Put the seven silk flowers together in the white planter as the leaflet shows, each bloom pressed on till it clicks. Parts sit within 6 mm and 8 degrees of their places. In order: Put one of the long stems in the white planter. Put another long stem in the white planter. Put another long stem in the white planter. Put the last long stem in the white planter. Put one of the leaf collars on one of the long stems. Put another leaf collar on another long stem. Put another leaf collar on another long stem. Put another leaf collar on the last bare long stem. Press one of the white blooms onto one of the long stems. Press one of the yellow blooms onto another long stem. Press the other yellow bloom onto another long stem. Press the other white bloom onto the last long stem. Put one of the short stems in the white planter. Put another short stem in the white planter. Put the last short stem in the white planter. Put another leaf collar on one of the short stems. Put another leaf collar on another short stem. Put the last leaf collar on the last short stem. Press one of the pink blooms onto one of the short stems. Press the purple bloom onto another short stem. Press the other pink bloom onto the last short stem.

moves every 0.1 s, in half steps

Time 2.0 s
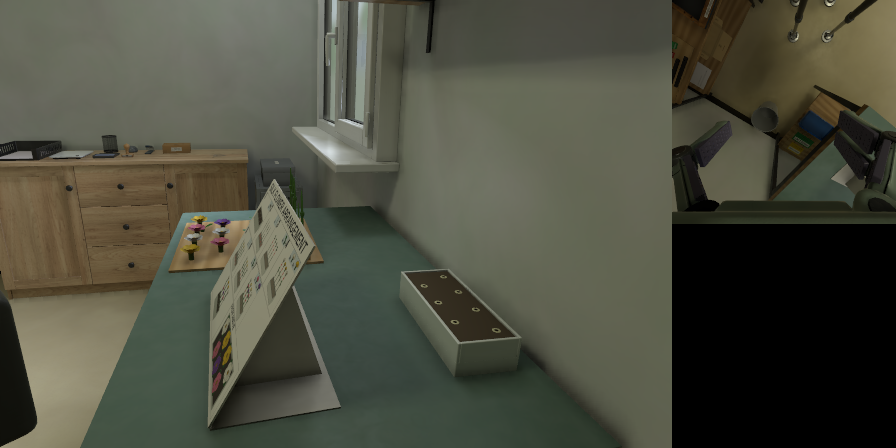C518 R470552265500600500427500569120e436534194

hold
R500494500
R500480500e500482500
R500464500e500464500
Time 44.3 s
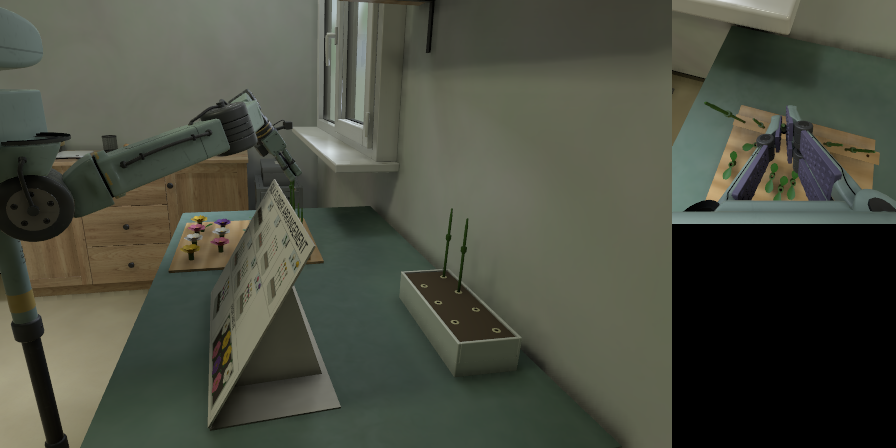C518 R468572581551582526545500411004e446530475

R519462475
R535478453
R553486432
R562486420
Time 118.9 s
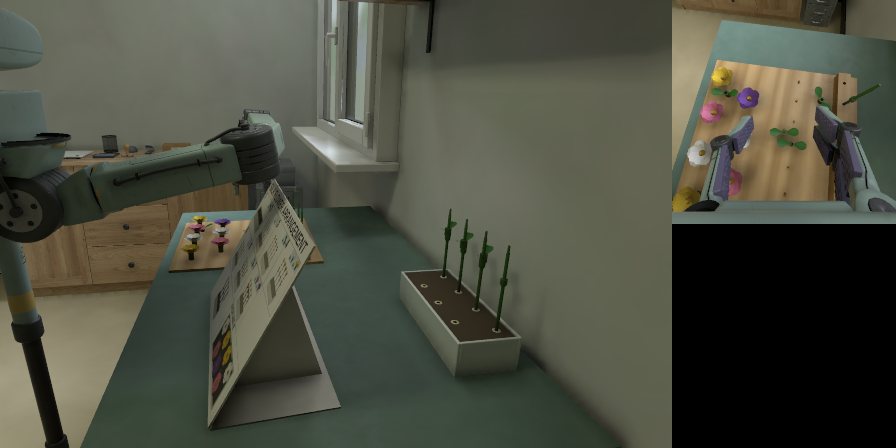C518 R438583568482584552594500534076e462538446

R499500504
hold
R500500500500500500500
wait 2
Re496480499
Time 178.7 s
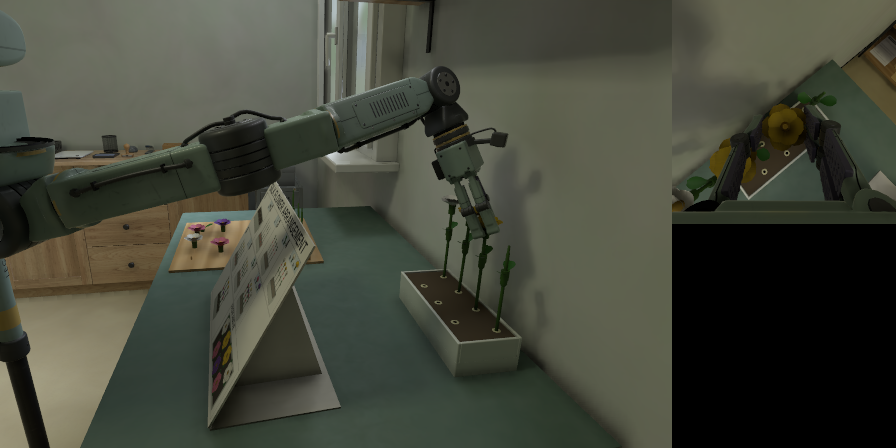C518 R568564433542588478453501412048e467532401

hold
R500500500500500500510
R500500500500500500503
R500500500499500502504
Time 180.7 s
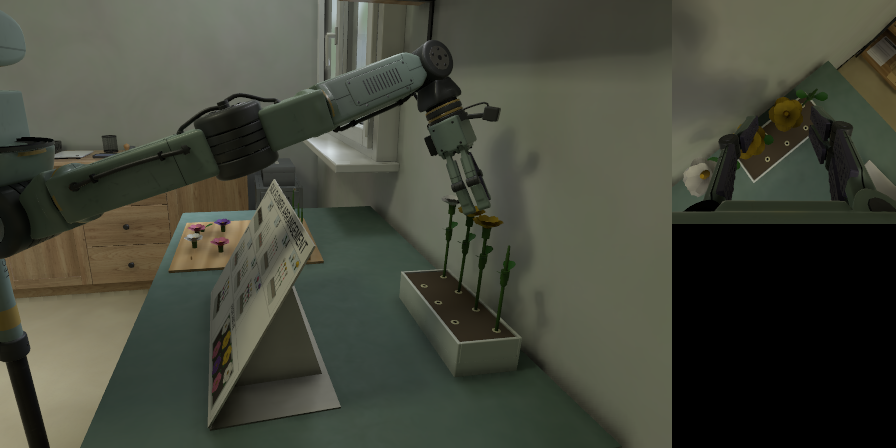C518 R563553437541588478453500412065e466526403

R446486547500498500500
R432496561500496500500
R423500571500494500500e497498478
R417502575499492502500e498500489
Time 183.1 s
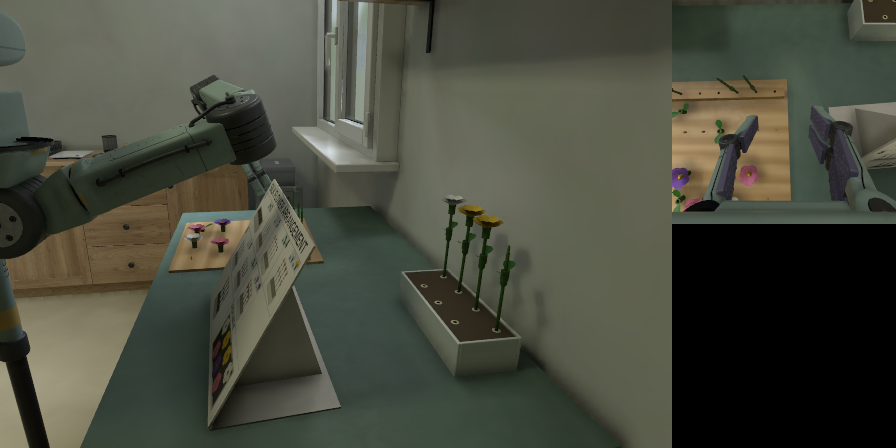C518 R453570519547588508518500402065e462525431

R412554541500486500500
R410556541500488500500
R412554541499488502500
R412552539501490503500
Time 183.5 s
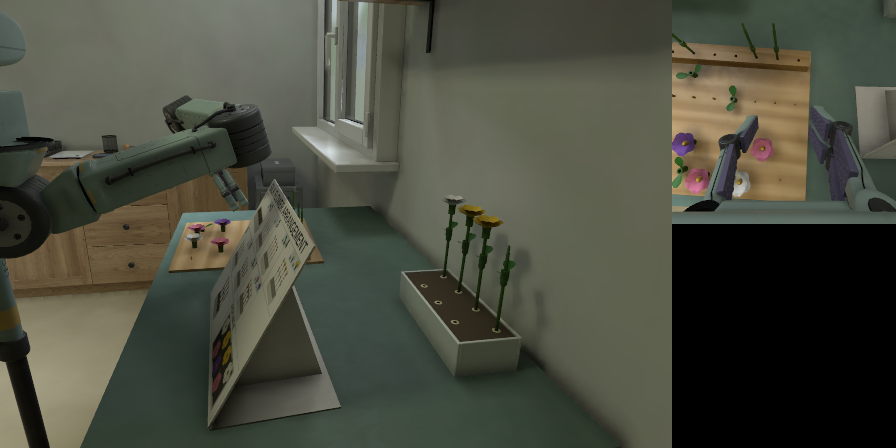C518 R436580527546588512526499404065e458530444

R410554539502492501500
R410554541500494500500
R410554541e452502572
R413552537e447498568
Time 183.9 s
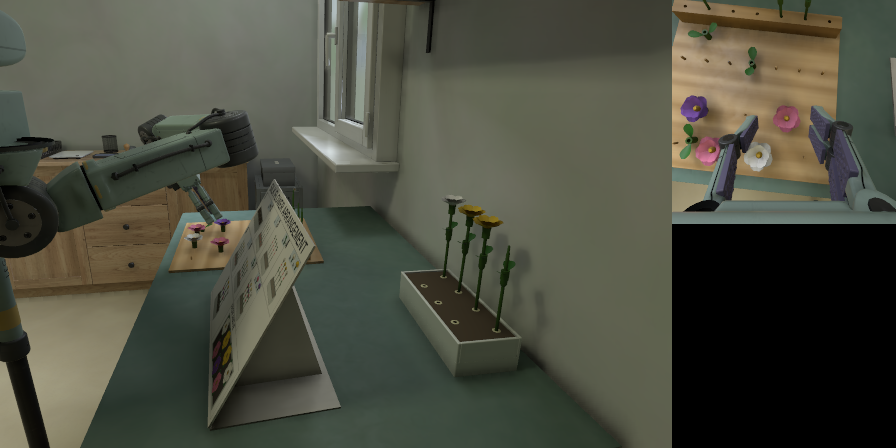C518 R414594536545588514530499405065e449533460

R420548536
R432542531502498501500
R452530522
R473516512
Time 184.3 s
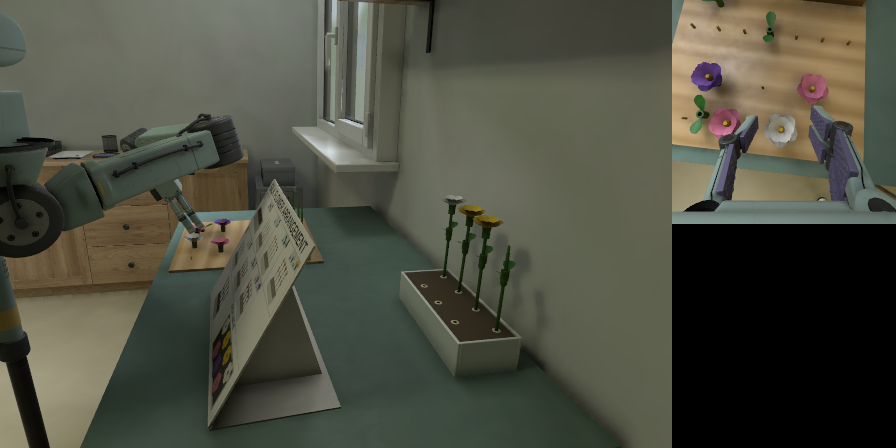C518 R401601542545588514531500405065e440536472

R487506506
R495502502
hold
hold
hold
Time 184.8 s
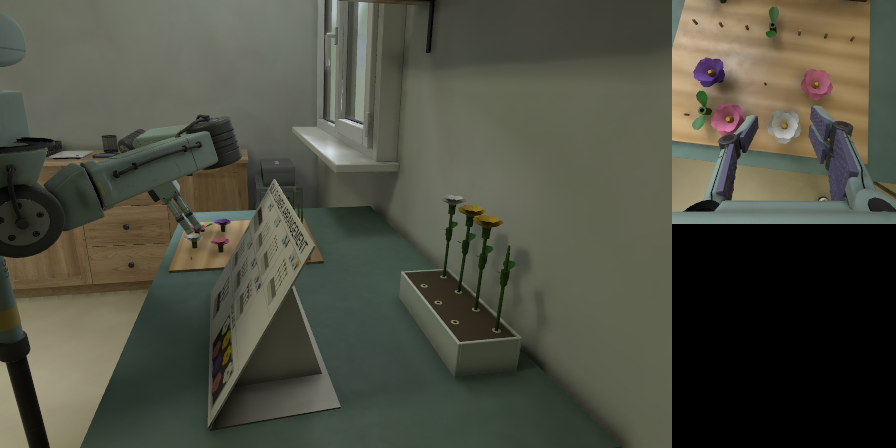C518 R400602542545588515531500405065e439537473

R500510500
R500520500499502502500
R500530500
R502534501
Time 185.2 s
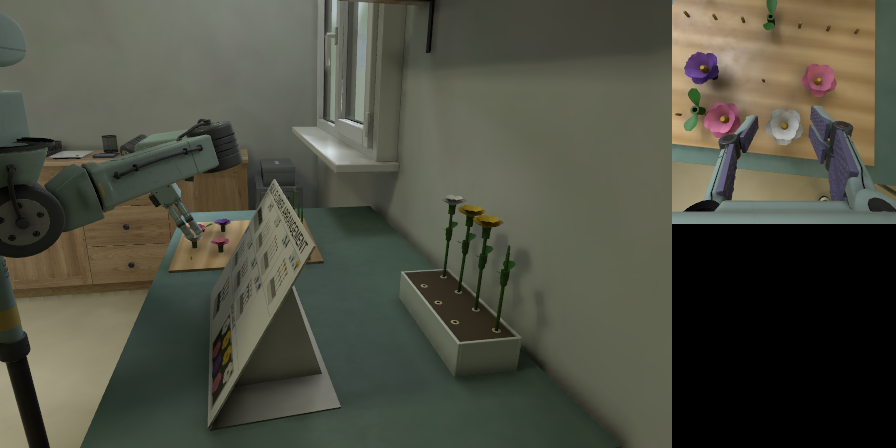C518 R400607543545588514530500405065e439539473

R500534500
R500532500
R500528500
R500522500
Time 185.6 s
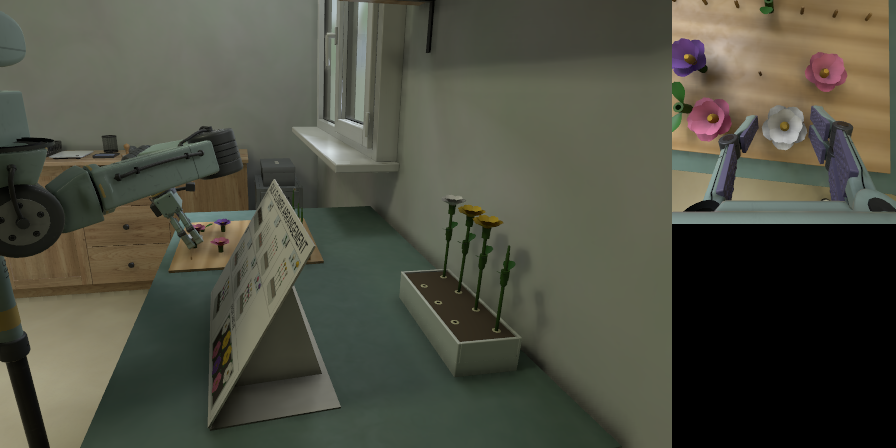C518 R400613543545588514530500405065e439542474

R500512500
hold
hold
R500500500500500500460
R500500500500500500460
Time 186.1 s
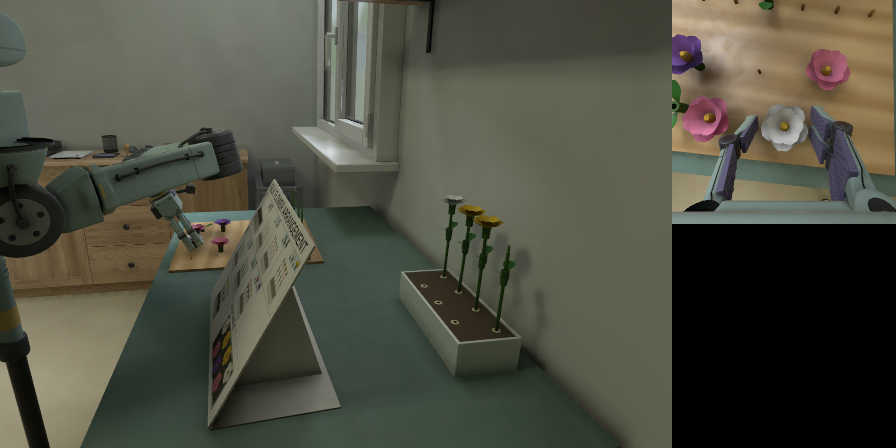C518 R400614543544588514530500405065e439543474

R500500500500500500460
R500500500500500500460
R500500500500500500460
R500500500500500500490
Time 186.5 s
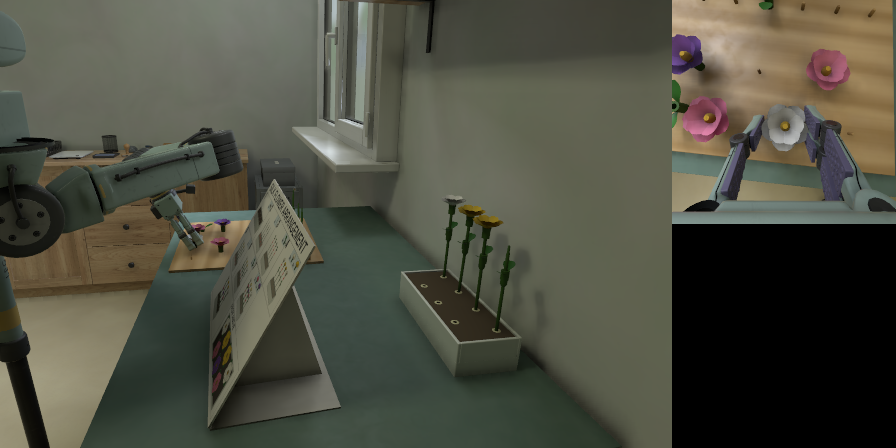C518 R400614543544588514530500405049e439543474

R500500500500500500490
R500500500500500500490
hold
hold
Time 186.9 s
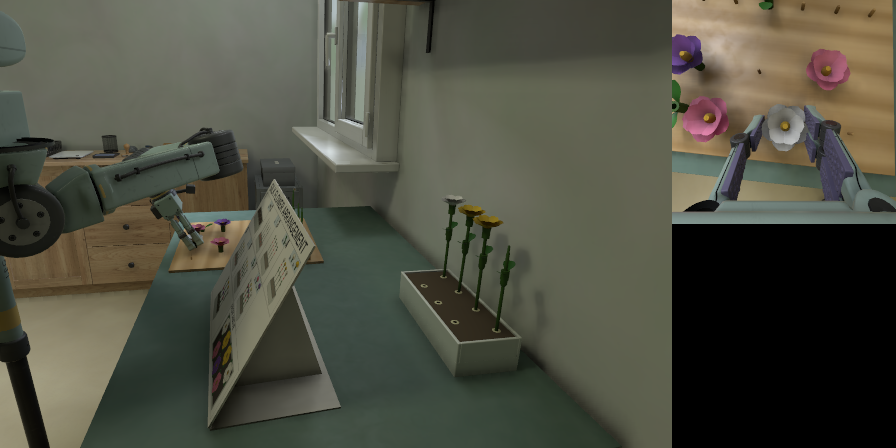C518 R400614543545588514530500405049e439543474

R500488500
R500474500
R503458499
R512450496
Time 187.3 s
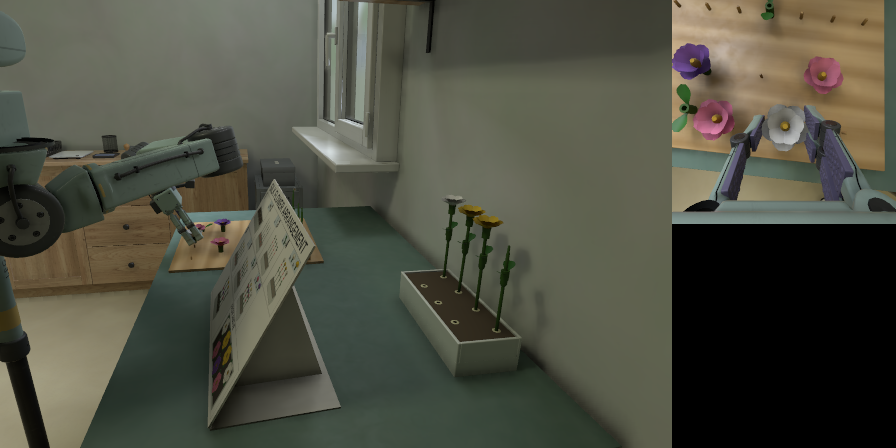C518 R400609542544588514530500405048e439540473

R534450487
R558456478
R578456470
R591454464498498499500
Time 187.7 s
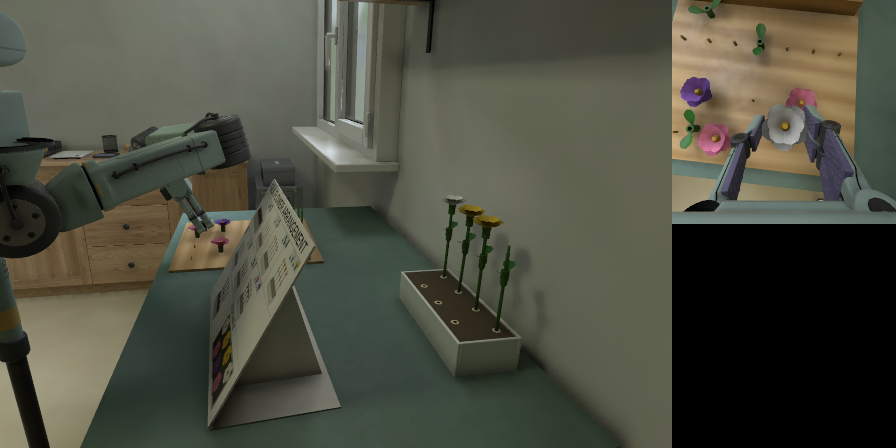C518 R412599538544588514530500405048e446534464

R593454463
R593454463500496500500
R593454464501496498500
R593452463499496497500
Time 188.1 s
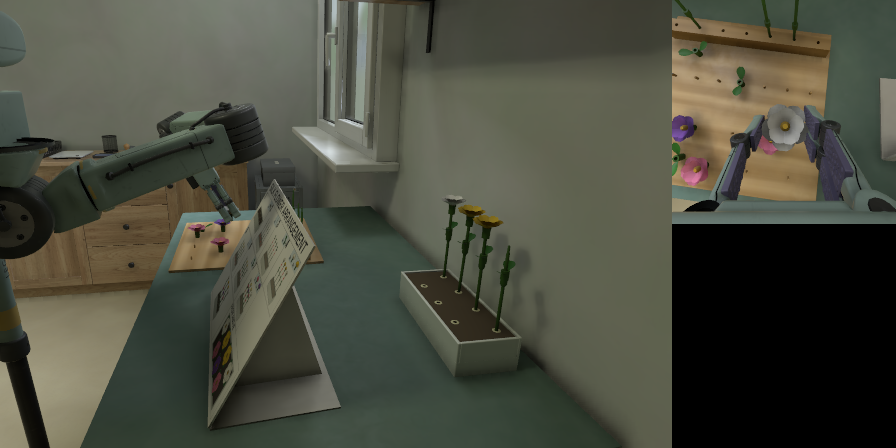C518 R429590531544588516533500406048e457529446

R593454464498496499500
R595454463500494500500
R593452464500494500500
R591452464498494499500
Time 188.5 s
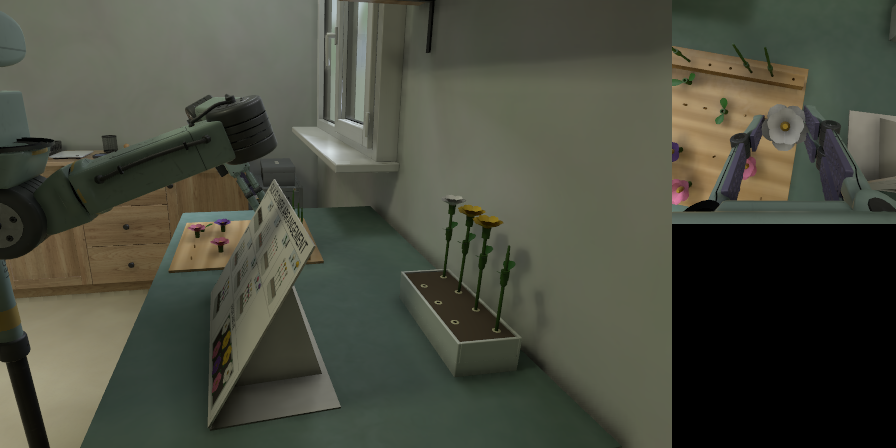C518 R452578523543588517537500407048e462525429

R593454464499494497500
R593454464501494498500
R593454463500494500500
R593454463500494500500
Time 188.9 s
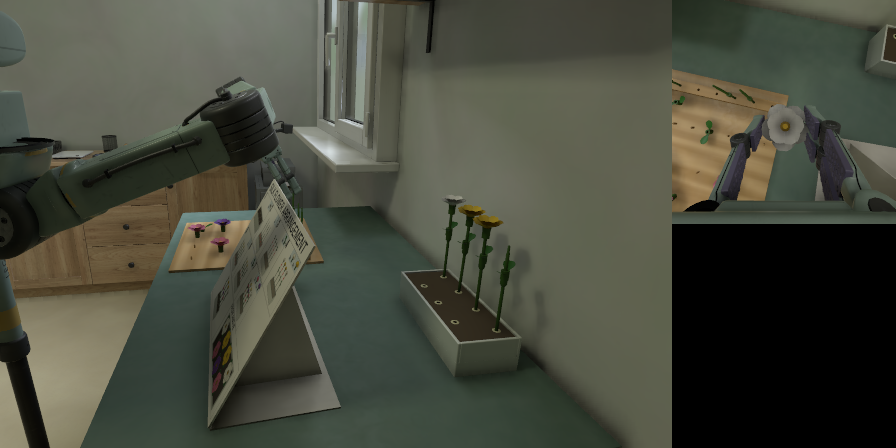C518 R473568515543588519542499409048e464523415

R593452463501494498500e504504453
R588456465501494498500
R581460469500494500500
R567468472498494499500
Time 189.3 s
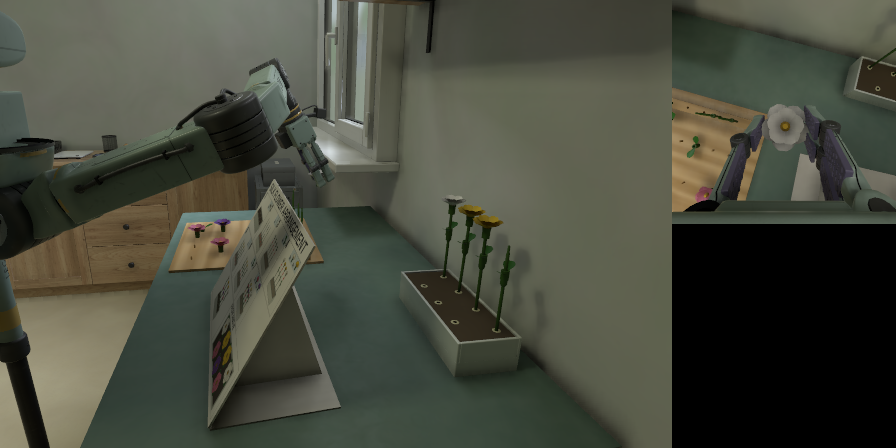C518 R490559508542588521546499411048e465524406

R554480461499496497500
R544494446501496498500
R549500426501494498500
R555500413500494500500
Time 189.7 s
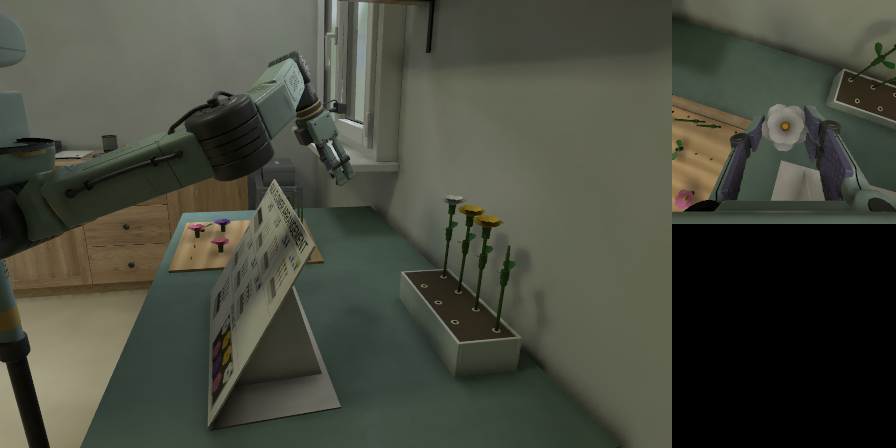C518 R504556496542588523550498413048e464525396

R559500410500494500500
R559500410500494500500
R562500407498494499500
R559500408498496499500
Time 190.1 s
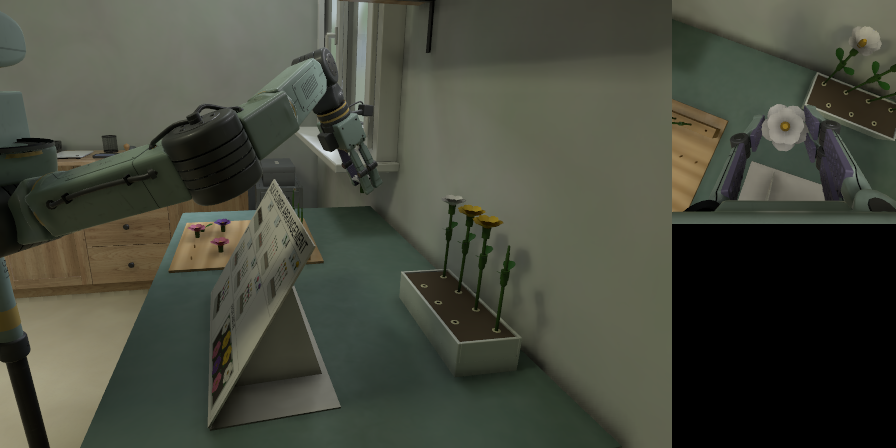C518 R517556476541588524554498416048e462529380

R559500408500496500500
R559500408500496500500
R559500408
R560500407498498499500e489522464
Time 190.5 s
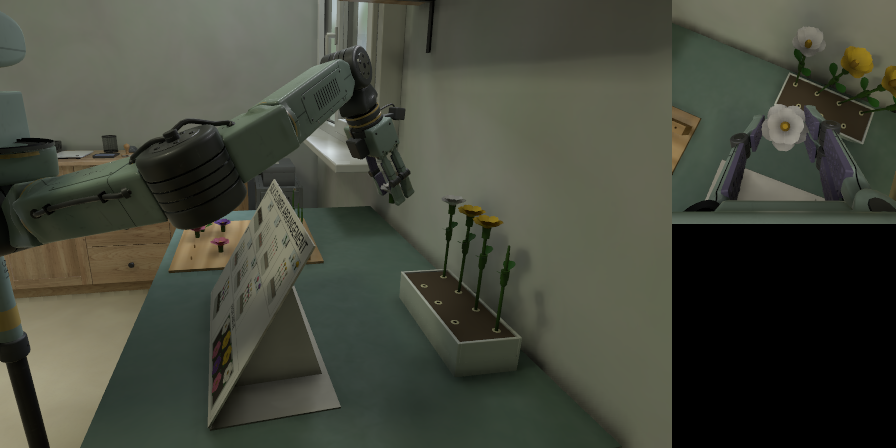C518 R528556459540588526556499417048e459533370

R560500407
R559502408500498500500
R559500408
R557500408
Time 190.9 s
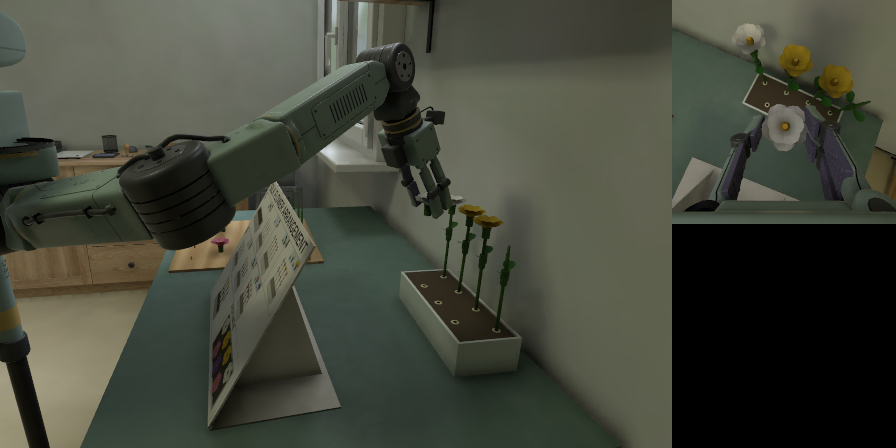C518 R543556436539588526558499418048e458537364

R548498415
R539498425
R526500450
R514500471
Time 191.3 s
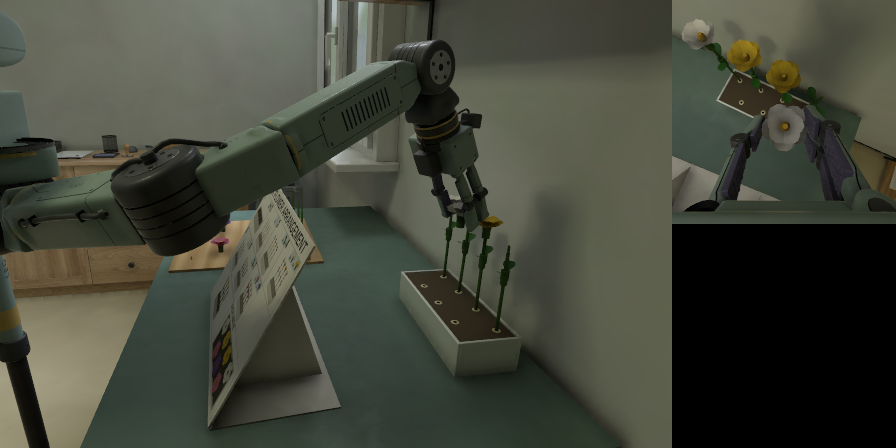C518 R552556421539588526558499418048e457537362

R507500486
hold
hold
R500500500
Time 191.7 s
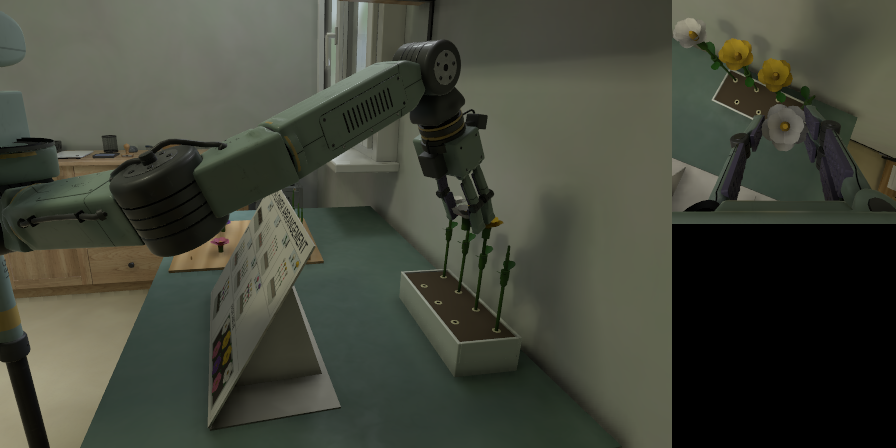C518 R553556419540588526558498418048e456537362

hold
hold
R513502498
R527504497501500498500
R548506491501502498500
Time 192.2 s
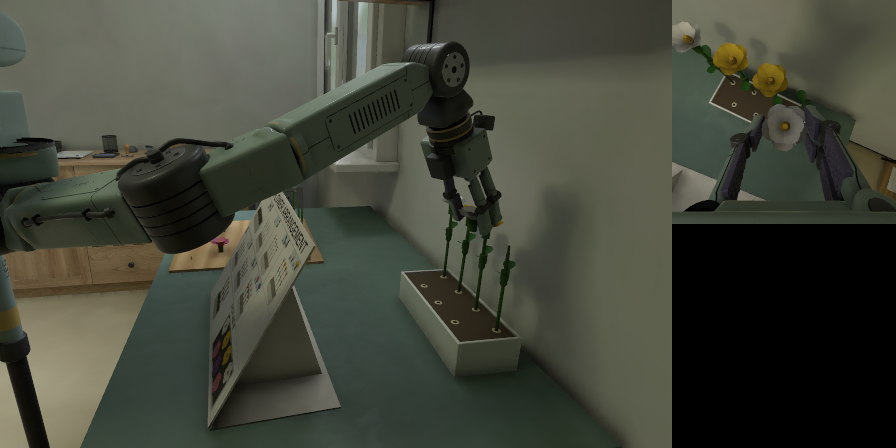C518 R557556418540588526558498418048e458537364

R566508487
R565510489500502500500
R552510491
R532512494499504497500
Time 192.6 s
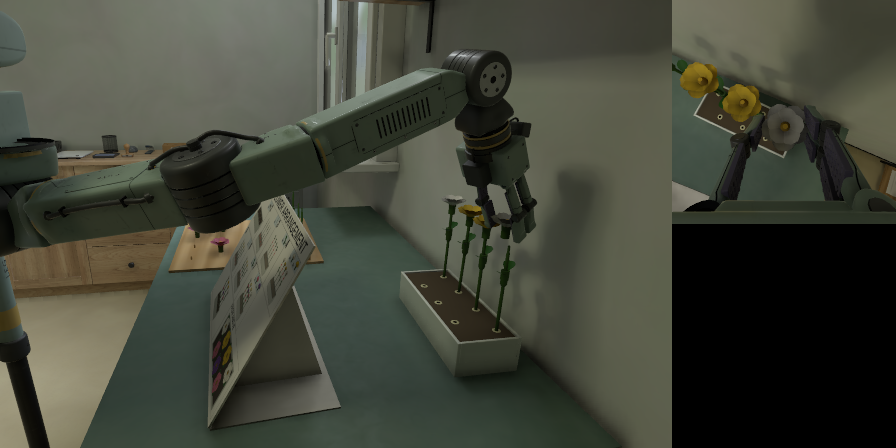C518 R570558416540588526557499418048e463536377

R516514497
R507516498
R501514498
R498514499
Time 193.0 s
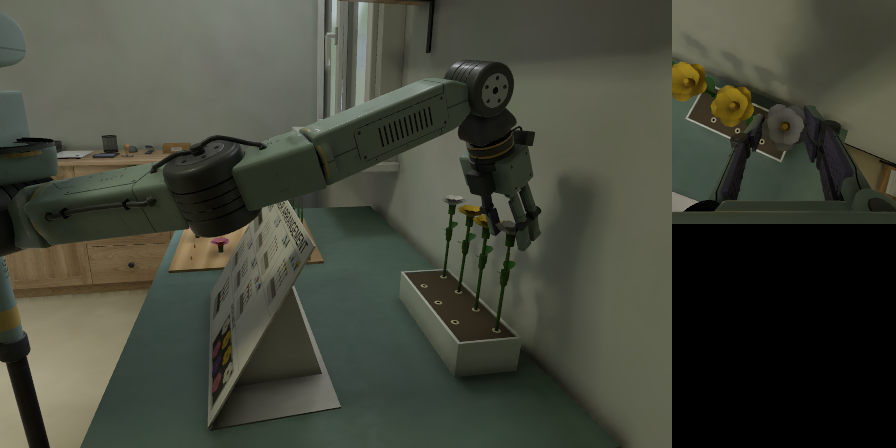C518 R571562415541588525556498417048e464537377

R500512500
hold
hold
hold
R500504500
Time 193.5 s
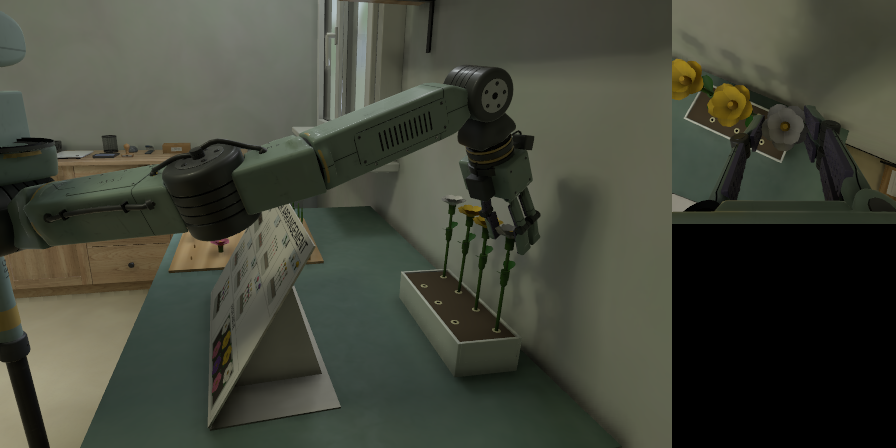C518 R571563415541588525556498417048e464538377

R500510500
R500516500
R500516500
R500520500
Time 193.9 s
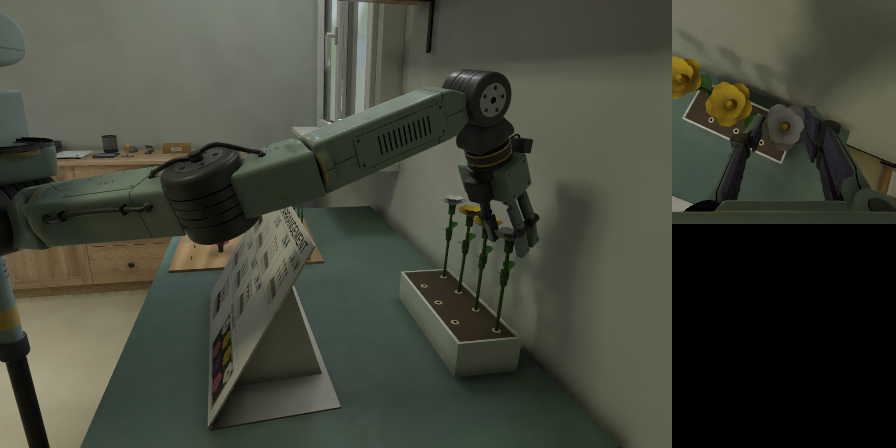C518 R571564416541588525556498417048e463539376

R502524501
R503524499
hold
R503524499
hold
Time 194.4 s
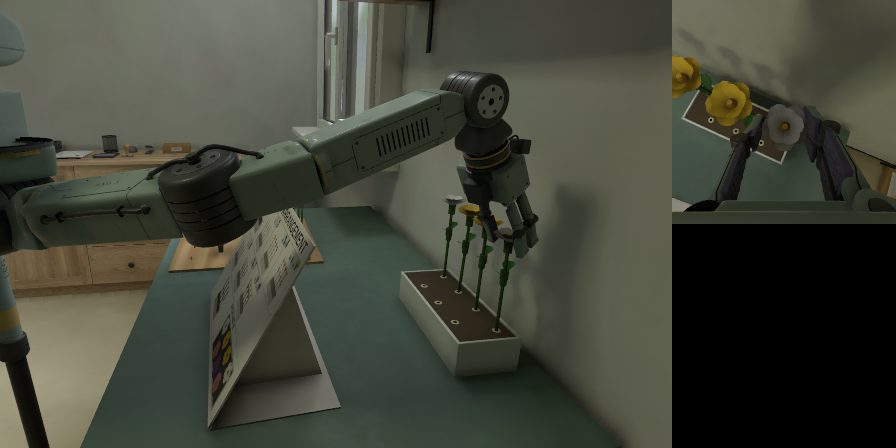C518 R571564416542587526556498417048e463540375

R503520499
R505504498
R508490496
R507486498
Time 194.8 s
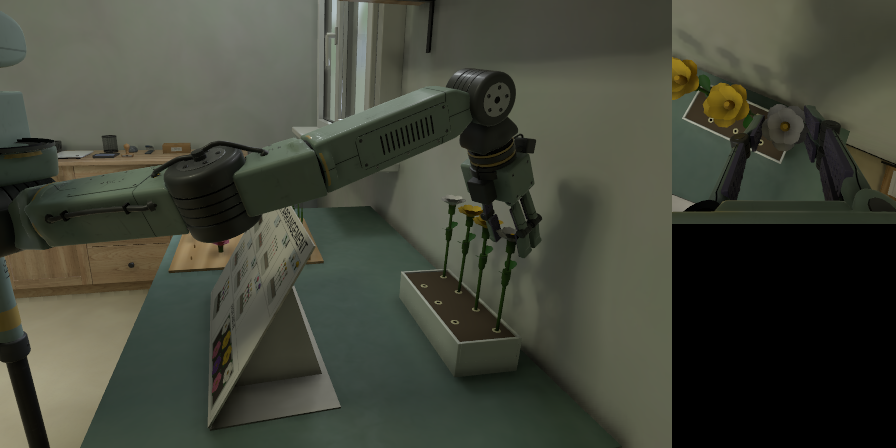C518 R572564415540588526556499417048e464539377

hold
R500500500
R501508498
R501508498
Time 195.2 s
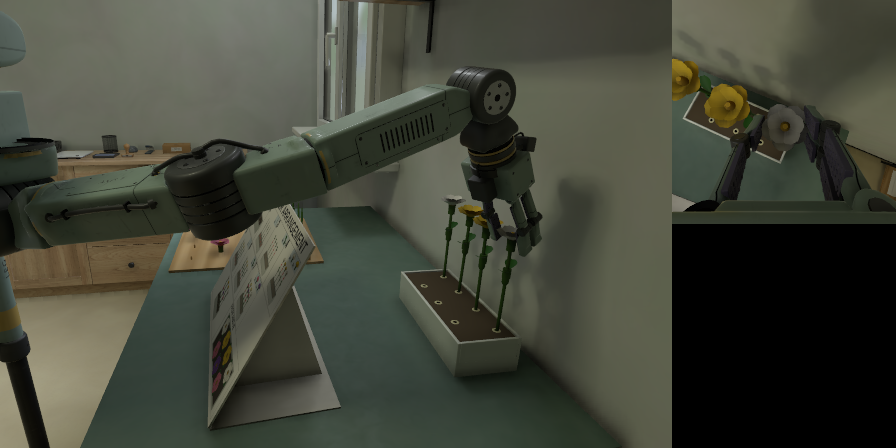C518 R572564415540588526556499417048e464538378

R500506500
hold
hold
R501502498
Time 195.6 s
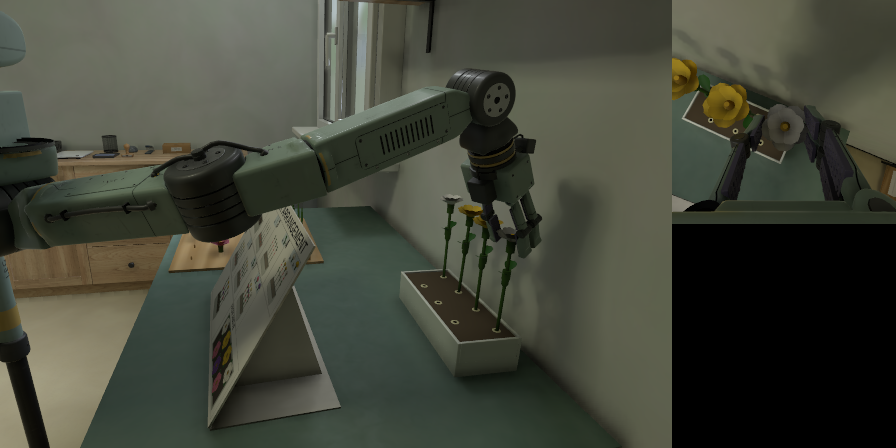C518 R572564415540588526556499417048e464539377

R501502498500498500510
R502502501500500500503
R501500503498500499504
hold
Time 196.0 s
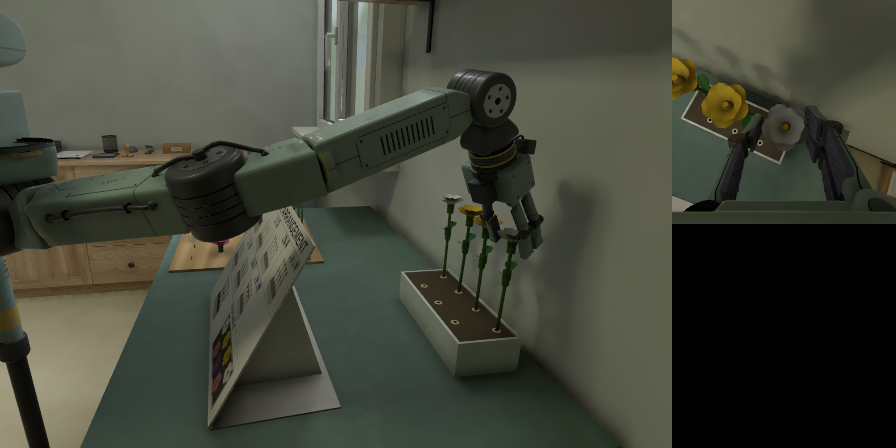C518 R572564415540588525556498417054e464539377

R500500500500500500514
hold
hold
hold
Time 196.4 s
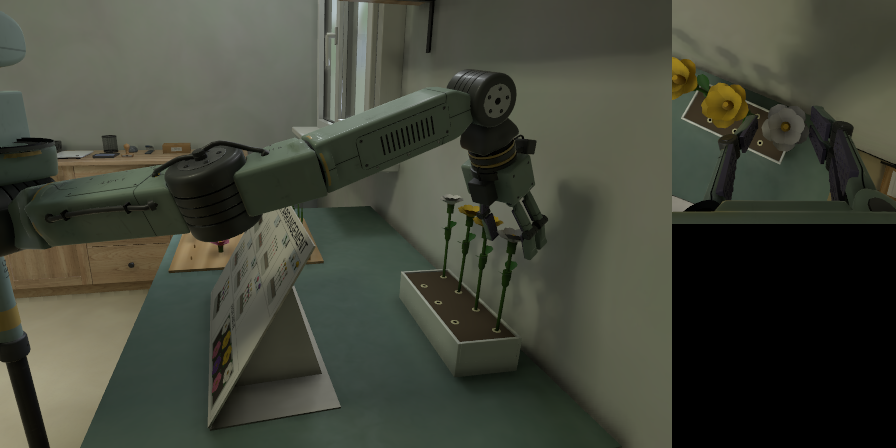C518 R572564415540588526556498417066e464539377

R498498499
R497488497
R495474496
R491460495
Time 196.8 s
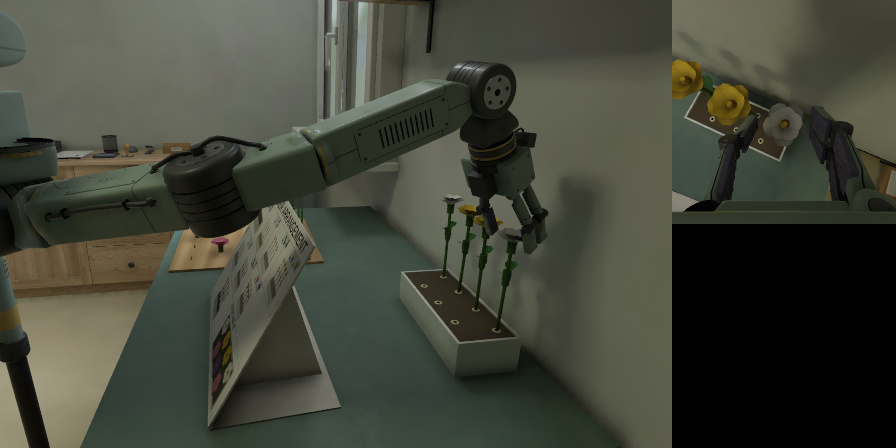C518 R571561414540588526556498417066e464537377

R487450495
R482452502
R478462516500500500464
R465480539500502500500
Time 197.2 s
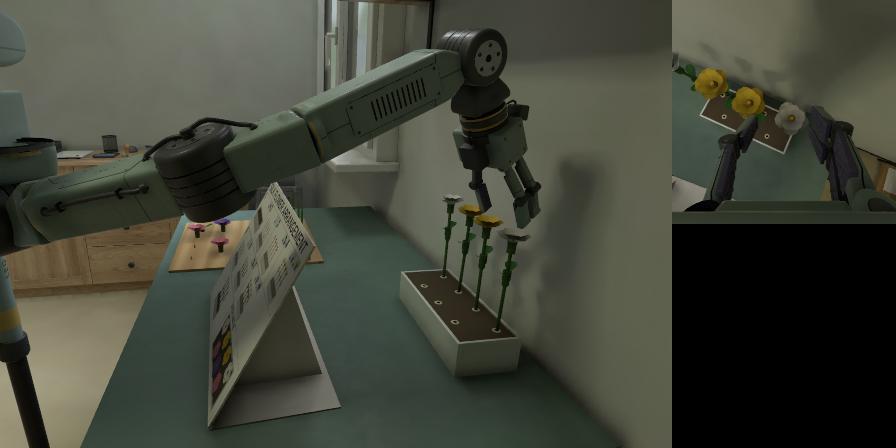C518 R566551417541588525556498417065e462532377

R453494562500504500500
R445500578500506500500
R440500587500508500500e494506485
R437500590502512501500
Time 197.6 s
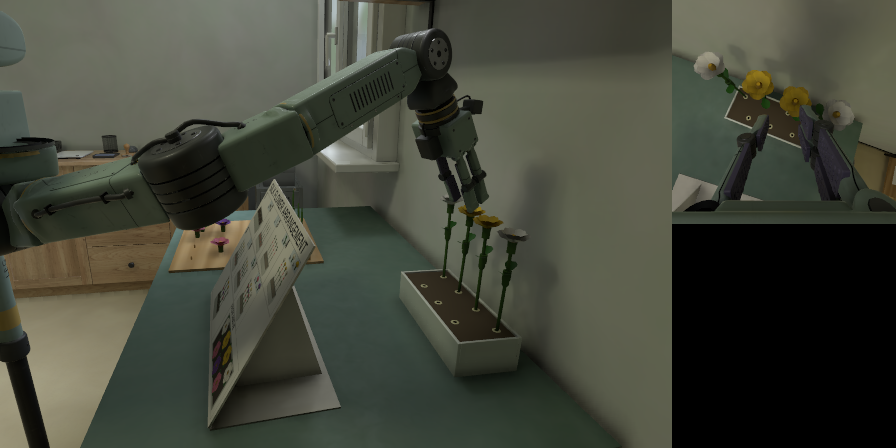C518 R556551431543587523552498415038e460533371

R437502590502514501500
R437502590503514499500
R437500590503516499500
R437500590503518499500
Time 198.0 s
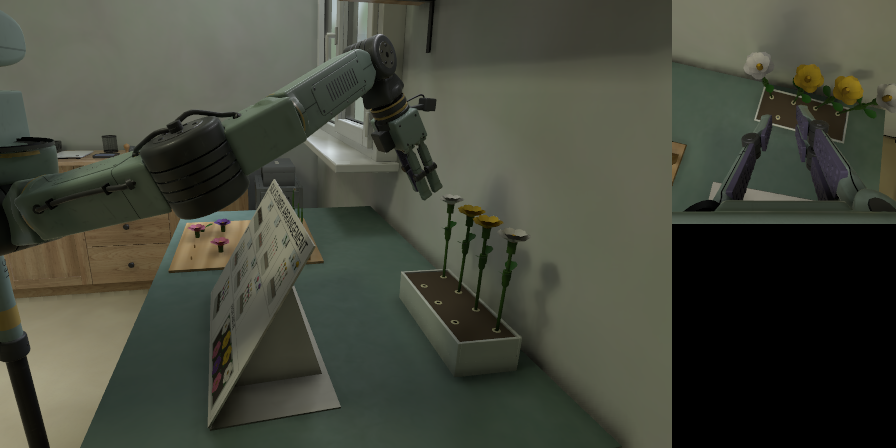C518 R540551453547586519540498408030e460530373

R439500589501520498500
R436500592501522498500
R437500590503522499500
R438498588503522499500
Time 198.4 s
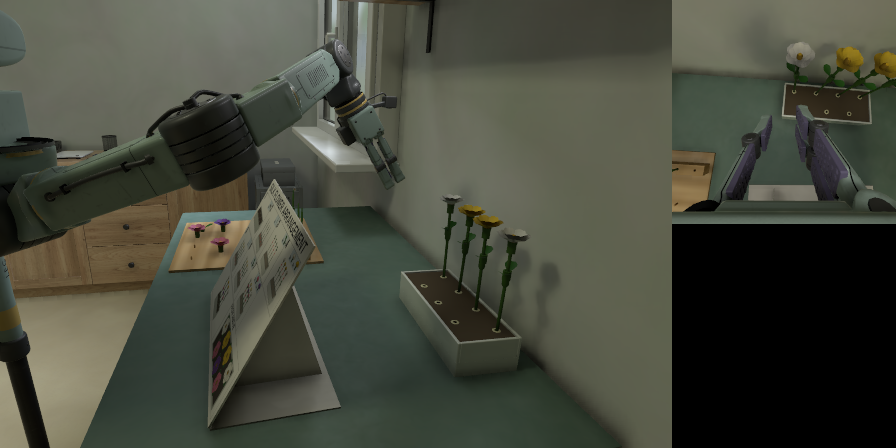C518 R527551470550585512526499403030e462525383

R438500588501524498500
R436500592501524498500
R436500592501524498500e505484591
R438500588501524498500
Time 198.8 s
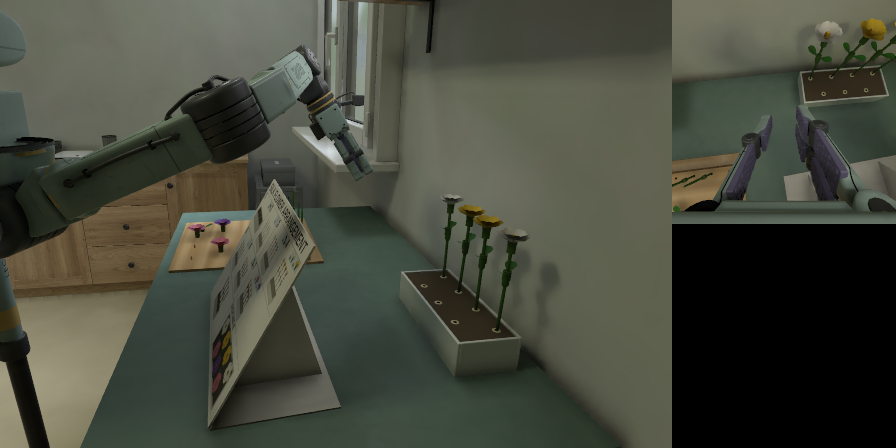C518 R512551492553585503506499400030e463520401

R435500590501524498500
R434500592501522496500
R437504590501522496500
R438512588501520498500
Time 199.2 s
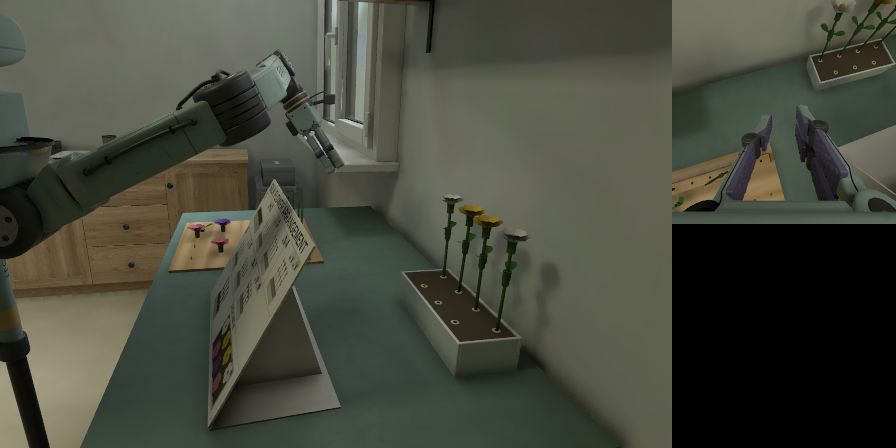C518 R498552511555583493489500401030e460517424

R438520587501518498500
R438532587499518497500
R442542582499516497500
R445554578501514498500
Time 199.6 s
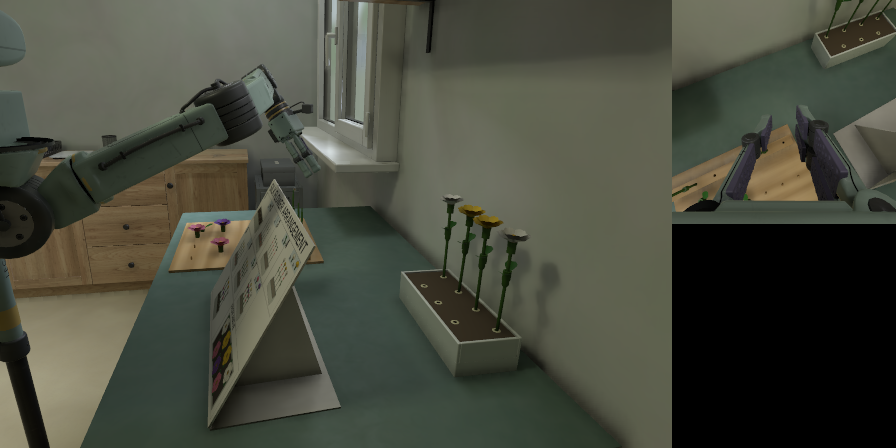C518 R484560530555583486476499403030e453520447

R450562571501512498500
R450566570501510498500
R450570571501506498500
R452570570501504498500
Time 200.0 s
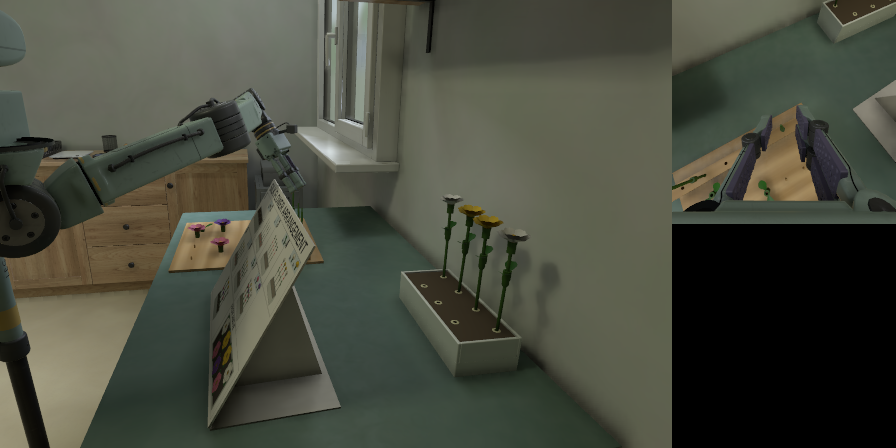C518 R473574545554582482469499405030e445529464

R452572570
R455566563
R463556553
R475538536
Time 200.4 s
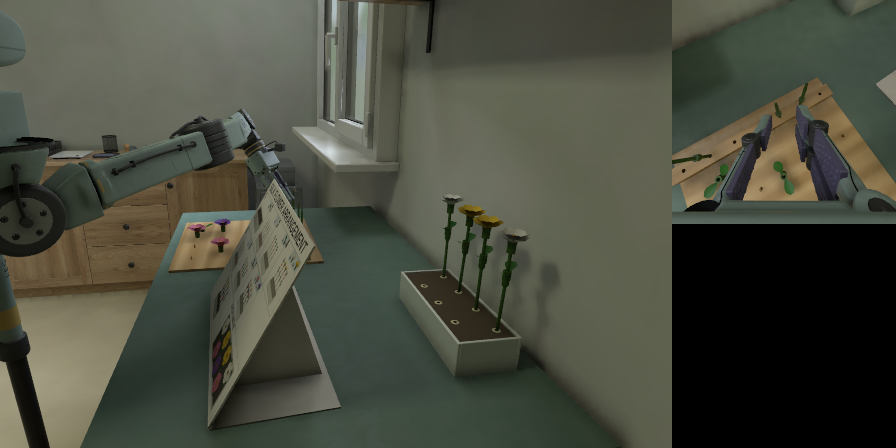C518 R464588557554582481468499405030e433538478

R484522522
R494508511
R498504506
hold
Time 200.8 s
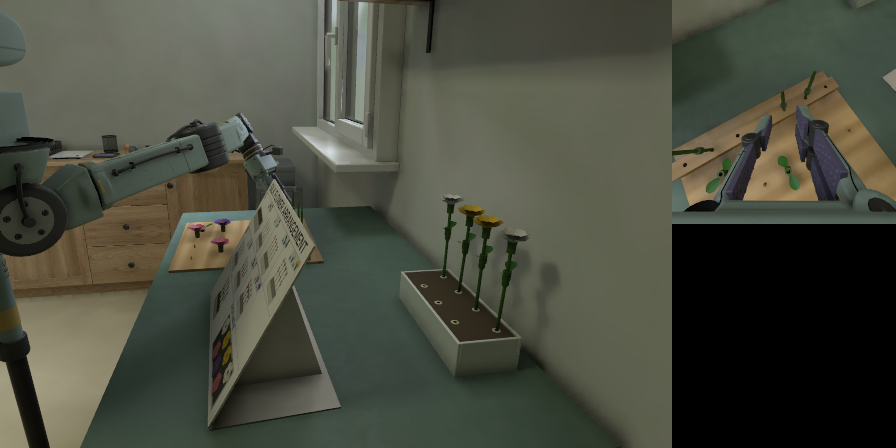C518 R463589560555582481468500405030e430541480

hold
R500500500
hold
R500502500
R508508496
R520516492
